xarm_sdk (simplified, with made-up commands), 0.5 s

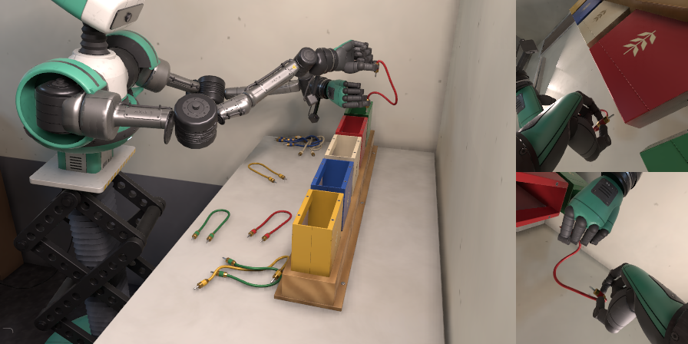R 771 108 354, 99 -10 -4, 10 99 0, 0, tips 19 35 107, 19 55 107, 6 45 63, -10 43 56, -22 42 51. L 770 184 232, 100 -9 -2, 9 99 -6, 0, tips 19 -35 106, 19 -56 107, 7 -45 63, -10 -43 56, -22 -42 51. Base. Camera 560 -1199 641, -8 90 -42, 100 8 -1
right.set_servo_cartesian([771.3, 107.5, 353.7, 175.0, 88.0, 169.0])
right.set_gripper_position(2)
right.move_thumb(18.7, 34.7, 106.8)
right.move_index(19.5, 55.3, 107.5)
right.move_middle(6.3, 44.6, 63.2)
right.move_ring(-9.7, 42.9, 56.0)
right.move_little(-21.9, 42.0, 51.0)
left.set_servo_cartesian([770.4, 184.5, 231.8, -106.4, 86.4, -111.8])
left.set_gripper_position(3)
left.move_thumb(19.0, -34.9, 105.9)
left.move_index(18.7, -55.7, 107.2)
left.move_middle(6.6, -44.9, 62.7)
left.move_ring(-10.3, -42.8, 55.8)
left.move_little(-22.1, -42.0, 51.0)
base.move(0.0, 0.0, 0.0)

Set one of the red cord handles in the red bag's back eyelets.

right.set_servo_cartesian([771.4, 107.6, 353.6, 174.9, 88.0, 168.9])
right.set_gripper_position(0)
right.move_thumb(19.5, 47.6, 101.5)
right.move_index(22.6, 40.4, 95.8)
right.move_middle(6.3, 44.3, 63.8)
right.move_ring(-9.8, 43.1, 55.9)
right.move_little(-21.4, 41.2, 51.3)
left.set_servo_cartesian([769.7, 184.7, 222.5, -124.6, 87.6, -129.6])
left.set_gripper_position(0)
left.move_thumb(20.7, -47.4, 100.2)
left.move_index(21.7, -43.9, 99.6)
left.move_middle(6.6, -45.0, 62.7)
left.move_ring(-10.4, -43.1, 55.4)
left.move_little(-21.4, -41.2, 51.6)
base.move(-0.2, 0.0, 0.0)
